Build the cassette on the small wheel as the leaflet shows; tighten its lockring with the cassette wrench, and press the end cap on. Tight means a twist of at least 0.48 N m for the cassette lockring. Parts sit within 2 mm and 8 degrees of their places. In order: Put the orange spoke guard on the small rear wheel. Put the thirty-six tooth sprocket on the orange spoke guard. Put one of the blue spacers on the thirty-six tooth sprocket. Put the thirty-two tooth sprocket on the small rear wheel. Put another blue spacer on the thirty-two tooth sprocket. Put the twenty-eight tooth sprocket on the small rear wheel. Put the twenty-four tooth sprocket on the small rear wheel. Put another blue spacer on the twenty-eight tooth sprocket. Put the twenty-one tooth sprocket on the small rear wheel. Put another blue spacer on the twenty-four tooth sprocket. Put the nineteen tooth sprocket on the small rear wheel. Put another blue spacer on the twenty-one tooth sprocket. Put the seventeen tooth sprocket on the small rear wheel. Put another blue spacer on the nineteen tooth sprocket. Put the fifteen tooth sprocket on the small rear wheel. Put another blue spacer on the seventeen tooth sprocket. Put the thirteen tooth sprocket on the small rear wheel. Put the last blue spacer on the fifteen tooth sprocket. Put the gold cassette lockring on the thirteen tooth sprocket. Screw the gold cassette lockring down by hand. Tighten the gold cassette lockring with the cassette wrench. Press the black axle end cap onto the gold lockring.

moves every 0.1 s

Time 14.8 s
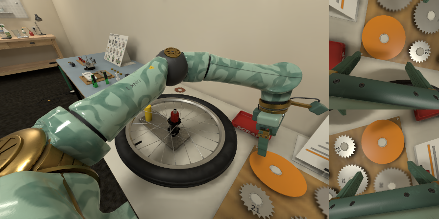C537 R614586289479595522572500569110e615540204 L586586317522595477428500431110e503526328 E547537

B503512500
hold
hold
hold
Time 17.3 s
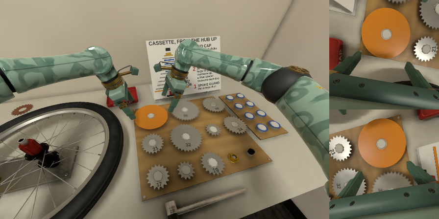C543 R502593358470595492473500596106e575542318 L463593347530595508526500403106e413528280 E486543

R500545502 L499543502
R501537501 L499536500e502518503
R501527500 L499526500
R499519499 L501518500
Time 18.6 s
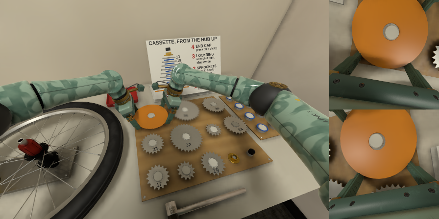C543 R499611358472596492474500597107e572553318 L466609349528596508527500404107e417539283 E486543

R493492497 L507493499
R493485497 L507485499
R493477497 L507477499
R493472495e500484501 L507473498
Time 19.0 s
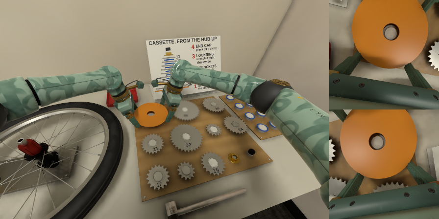C543 R499606358472596493474500597107e572550318 L466605349528596508527500404107e416536283 E486543

R490468490e501481501 L504468493
R486465483 L500466486
R482468475 L495469477
R479472469499499502500 L491473472e472477482
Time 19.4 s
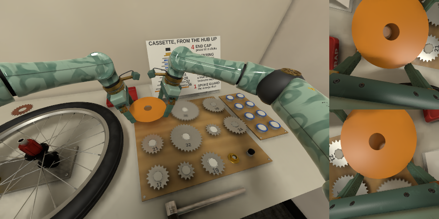C543 R496594353472596493474500597107e573543319 L463593344528596508526501404107e410528279 E486543

R477477466 L489476469
R477478464 L489478468
R477479464 L488479467
R477479464 L488479467
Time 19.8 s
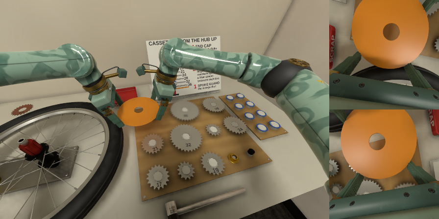C543 R489585340472596493475499597107e572537319 L456584331528596509526501404107e398520270 E486543

R477479464 L488479468
R477478464 L488479468
R477479464 L488479468
R477479464 L488479468e480488471
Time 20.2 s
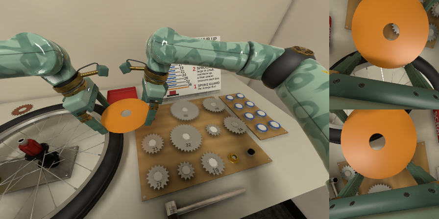C543 R482577327472596493475499597107e568531319 L449576318528596509526501403107e388515258 E486543

R478480465 L488480469
R480481467 L490481471
R483484472 L492484476
R486488478 L496487482
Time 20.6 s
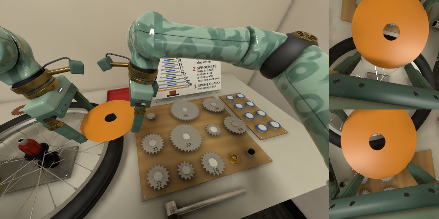C543 R476569315471596493475499597107e563524318 L443568306528595509526501403107e381511247 E486543

R490493486 L500492490
hold
hold
hold
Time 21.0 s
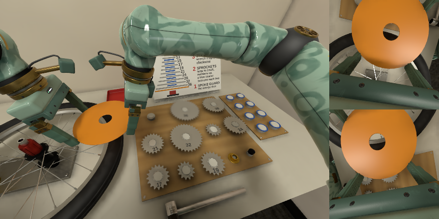C543 R474568313471596493475500597107e562522317 L442567304528596508526501403107e380511244 E486543

B500504500
R496499496 B501514500
B502528500
B503541500
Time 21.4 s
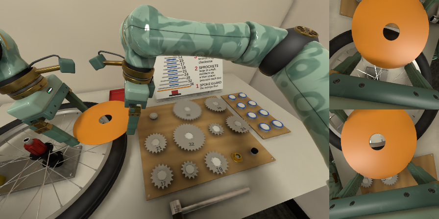C543 R474567312471595493475500597107e561523317 L441566303528596508526501403107e379511244 E486543

B503550500
B503553500
B503550500
L506499500 B502543500
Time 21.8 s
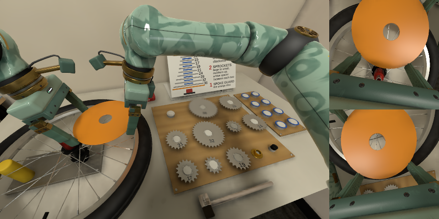C543 R474568313471596493475500597107e562523318 L442567304528596508526501403107e380511244 E486543

B502532500
B501517500
hold
hold
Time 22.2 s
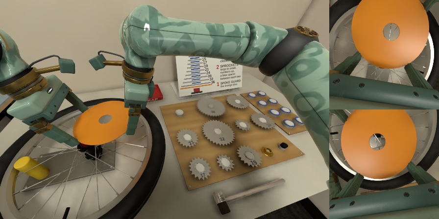C543 R474568312471596493475500597107e562522317 L442567304529595508526500403107e380511244 E486543

hold
hold
hold
hold
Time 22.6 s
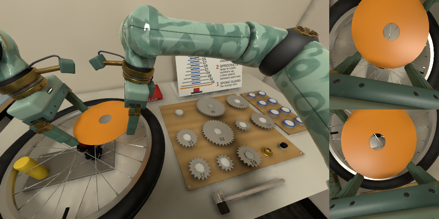C543 R474568312471596493475500597107e562523318 L442567304528596508526500403107e380511244 E486543

hold
hold
R485499493 L494499497
R473499490 L482498494
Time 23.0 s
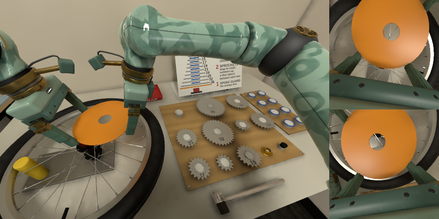C543 R473567312471595493475500597107e560522317 L440567303528596508526500403107e379512243 E486543

R462499487 L472498490
R458500485 L468499489
R462501486 L471501490
R468504488 L478504493
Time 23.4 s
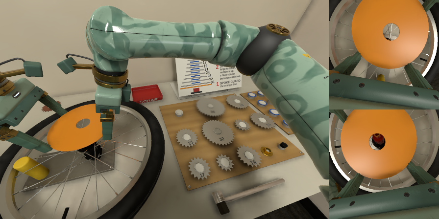C543 R459568308472596493475500597107e546521316 L426567299529595508526501403107e373516233 E486543

R478508491499498502500 L487508496
R486512493 L495512498
R491514495 L501514499
R494515495 L504515499
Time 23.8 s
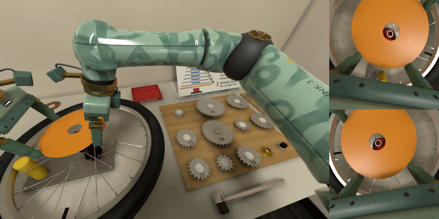C543 R453573307471596493475500597107e541524315 L421572297528596508526500403107e371520230 E486543

R496514495 L506514500
R496513496 L506512500e500501501
R496511496 L506510500e501501503
R496509496 L506508500
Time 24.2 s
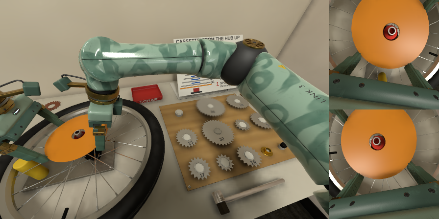C543 R453578307471596493475500597107e541528316 L421577297528596508526500404107e370522230 E486543

R496507496 L506507500
R496507496 L506507500
R496510496 L506509500
R496512496 L506511500
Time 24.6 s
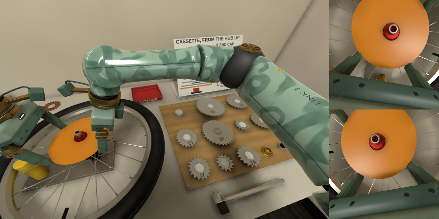C543 R453582307471596493475500597107e541530317 L421581297528596508526500404107e370523230 E486543

R496514496 L506513500
R496513496 L506513500
R496509496 L506508500
R495503496
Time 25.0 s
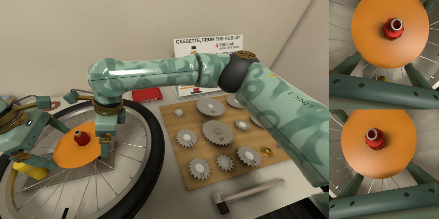C543 R454587307471596493474500597107e541534317 L421586297528596508527500404107e370526231 E486543

hold
hold
R499499496 L503499500
R501499497 L501499499
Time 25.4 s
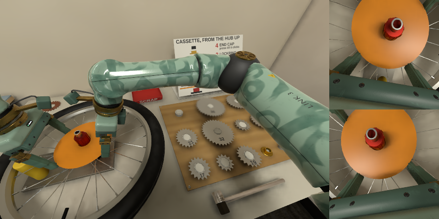C543 R454587306471595493474500597107e541534317 L421586297529595508526500403107e370526231 E486543

R502499498 L499499499
R503499499 L498499499
R504499499500500500503 L496499498500500499503
R505497500500500500504 L495497498
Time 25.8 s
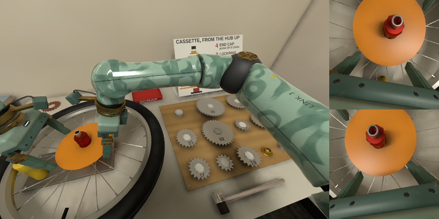C543 R455587306470595492474500597110e543534317 L419586297530595508526500403109e369526230 E486543

R505488500 L496485498
R504477500 L498472499
R502465500 L500461499
R502458501 L503457502e505479500
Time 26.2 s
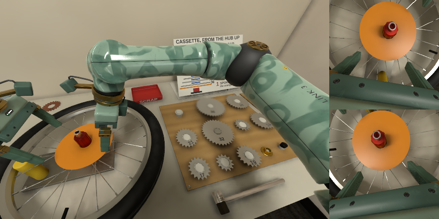C543 R456576307470595492474500597110e544529317 L419574297530595508526500403109e369523228 E486543

R509461508 L513462513
R519471519 L526473526
R530492533 L539488539
R539510543 L547499546
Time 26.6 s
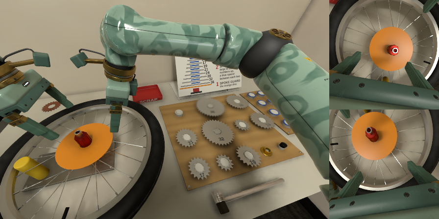C543 R465568317470595492474500597110e551524317 L430565309530595507526499403109e376514240 E486543

R543520547 L549506549
R544520548500500500497 L549510548e541496552
R544520547 L548517547
R544519547 L546524545502500500497
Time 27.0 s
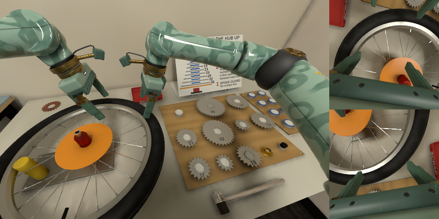C543 R483577337470595491474501596107e566532319 L450570330530595507525499403109e393513262 E486543

R544518547501500500500 L544530543
R542517545 L541531541
R534513536 L533527533
R524508525 L524519523e531514519
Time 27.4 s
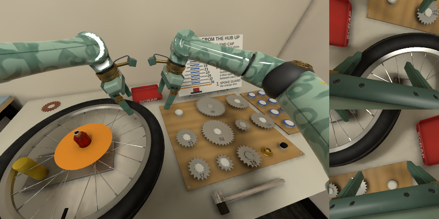C543 R499583354470595491473500596107e574539318 L465582345530595507525499403106e411522278 E486543

R512503512 L512509512
hold
R500499500 L499501500
hold
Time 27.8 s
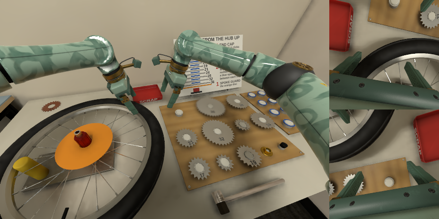C543 R501584356470595492473500596107e575540318 L467584347530595508526500403106e415524281 E486543

hold
hold
hold
R499498499
hold
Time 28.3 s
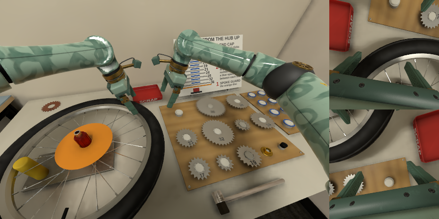C543 R501583356470595492473500596107e575539318 L467584347530595508526500403106e415524280 E486543

R500499499
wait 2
B500498500
B500491500
B500481500
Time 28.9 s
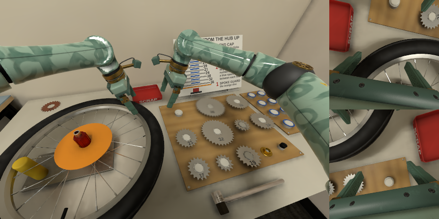C543 R501583356470595492473500596107e576539318 L467584347531595508526500403106e416524281 E486543

B500470500
B499461500
B499452500
B500446500
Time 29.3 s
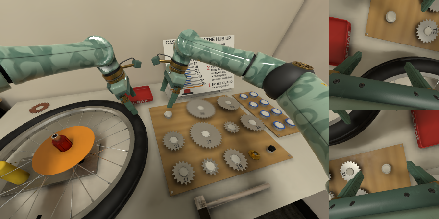C543 R501583356470595492473500596107e575539318 L467584347530595508526500403106e415524281 E486543

B500441500
B499437500
B499435500
B499435499
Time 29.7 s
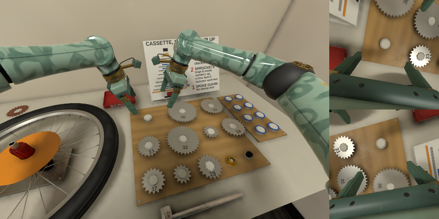C543 R501583356470595492473500596107e575539318 L467584347530595508526500403106e415524281 E486543

B500438499
B500442500
B500448500
B499455500
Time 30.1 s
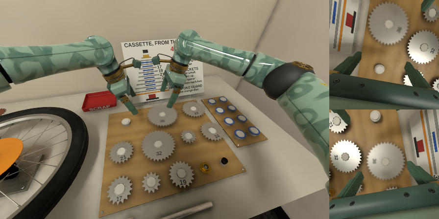C543 R501584356470595492473500596107e575539318 L467584347530595508526500403106e415524280 E486543

L499499499 B499463500
B500473500
B500484500
hold
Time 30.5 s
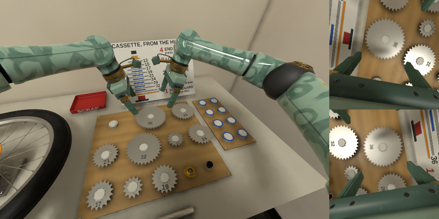C543 R500584356470595492473500596107e574539318 L467584347530595508526500403106e414524280 E486543

hold
hold
hold
R501516497500506500500 L499515503500506500500
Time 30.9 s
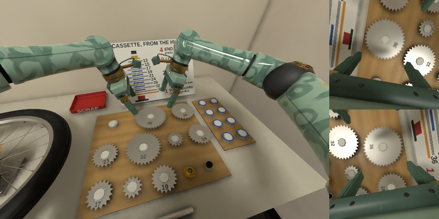C543 R501584356470595492473500596107e575539318 L467584347530595508526500403106e415524280 E486543

R500532493500512500500 L496531507500512500500
R501545492500515500500 L494542510500515500500
R501546492500516500500 L494542510500516501500
R501538494500512500500 L496536506500511501500
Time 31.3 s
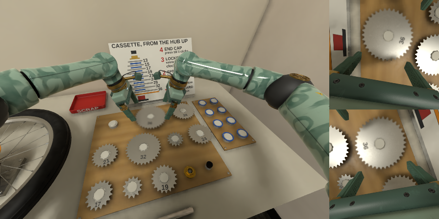C543 R501598354469595497490500599107e580548317 L465597350531595503509500400106e420537284 E486543

R501527496500506500500 L499526503501505500500
R500519498 L500519501501502500500
R497515499 L502514500e505505501
R494508500 L506508499
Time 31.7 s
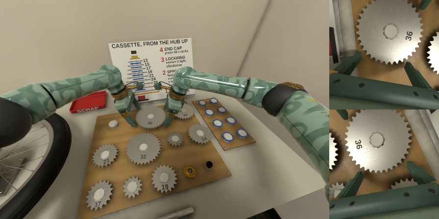C543 R500610352469595499498500600107e580553316 L464609352531595500501500400106e423543285 E486543

R492503499 L509502500
R490499498 L510499499
R491499499 L509499499
R494499499
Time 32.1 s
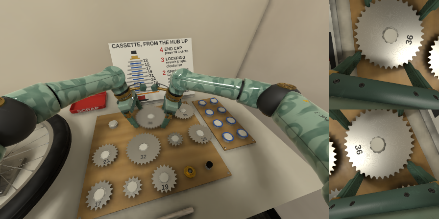C543 R498611352470595500498500600108e577553317 L467610352530595500501500400107e425543286 E486543

R494498499500500501497 L507499499
R495498499500500502508
hold
hold
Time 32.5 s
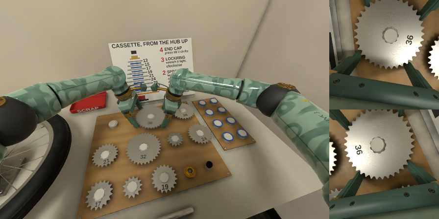C543 R498611352470595499498500600108e577553317 L467610352529596500501500400107e425543286 E486543

hold
R494492499 L508492499
R494484499 L508484499
R494474499 L508475499
R493468496 L507470496
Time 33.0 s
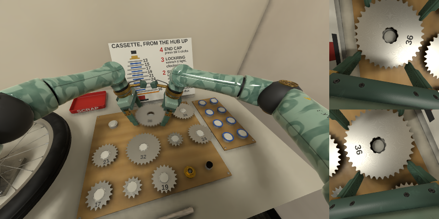C543 R498606352470596500498500600108e577550317 L467604352529596500501500400108e424540285 E486543

R490464490500499502500 L504465489500498498500
R485463482500497502500 L499465480500497498500e474473491
R481466475500496502500 L494468471499495497500e465470484
R479471470499494502500 L492472465499494497500
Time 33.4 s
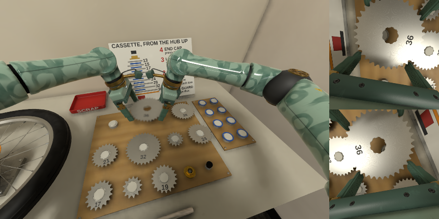C543 R494592347470596499495500600108e576543318 L464591345529596502505501400108e414529281 E486543

R478474468499494502500 L491474463499494497500
R478475467499494502500 L490475462499494497500
R477475466500494502500 L490476462499494498500
R477476466500494501500e487482501 L489476462499494498500
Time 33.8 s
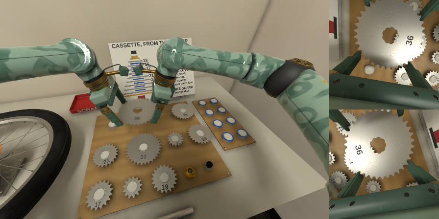C543 R488582335470595496487500599108e573537318 L458581330528596505514501401108e399519271 E486543

R478476466499494502500e485481501 L490476462499495497500
R478476466499494502500 L490476462499495497500
R478477466499494502500 L490477463499494498500
R479477468499494502500 L491477465499495498500
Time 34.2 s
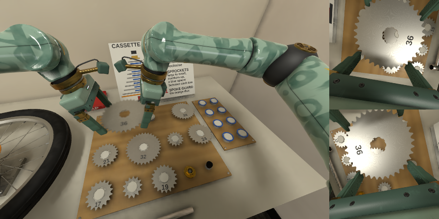C543 R481573322471596494479500598108e568529318 L451572315528596508522501402108e388512257 E486543

R482481473499495502500 L493481471499496498500
R486486479499496502500 L497486479499497498500
R490492488 L501492488
hold
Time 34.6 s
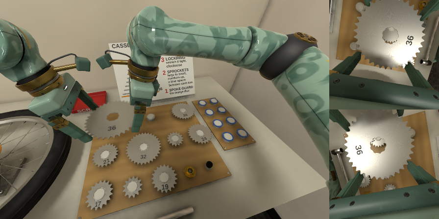C543 R476568315471595492474500597108e564525318 L448567306528596508527501404108e384510249 E486543

R495498497500499502500
hold
hold
B500504500
B500513500
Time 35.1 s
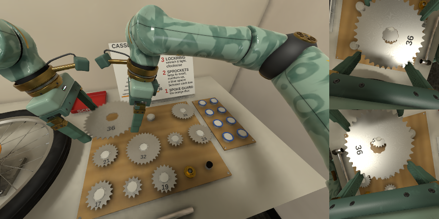C543 R476568314471595492474501596108e563525318 L447567306528596508527500404108e383510249 E486543

B500523500
B500532500
B500541500
B500548500
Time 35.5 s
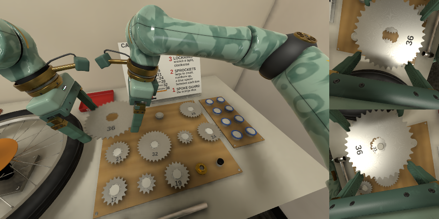C543 R476568314471595492474501596108e563525318 L447567306528596508527500404108e383510249 E486543

B500554500
B499558500
L505498499 B499562499
B500564499
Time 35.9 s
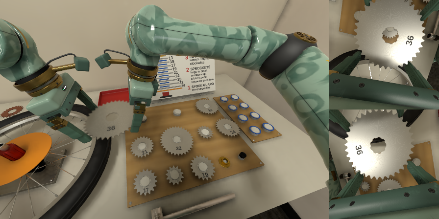C543 R476568314471595492474501596108e563525318 L448567306528596508527500404108e383510249 E486543

B500563500
B500561500
B500558500
B500554500
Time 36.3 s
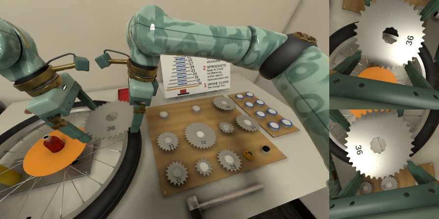C543 R476568314471595492474501597108e564525318 L448567306528596508527500404108e384510249 E486543

R496499497 B499547500
B500540500
B500531500
B500522500
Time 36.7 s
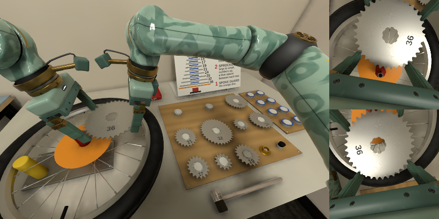C543 R476568314471595492474500597108e564525318 L448567306528596508527500404108e384510249 E486543

B500512500
hold
hold
hold
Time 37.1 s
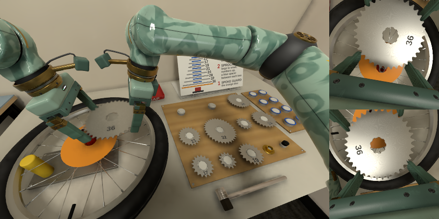C543 R476568314471595492474501597108e563525318 L447567306528596508527500404108e383510249 E486543

hold
hold
hold
hold
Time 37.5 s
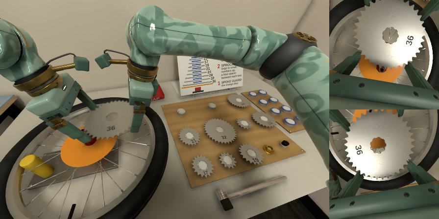C543 R476568314471595492474501597108e563525318 L448567306528596508527500404108e383510249 E486543

R485499494 L495498496
R474499490 L484498493
R464498487 L473499490
R460498486 L469499489
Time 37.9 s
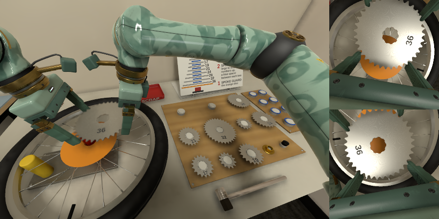C543 R469568312471596492474500597108e556524318 L440566304528596508527500404108e379512244 E486543

R461500487 L471500490500500498500
R466501488 L475501491
R475505490 L484505494
R483509493 L492509496
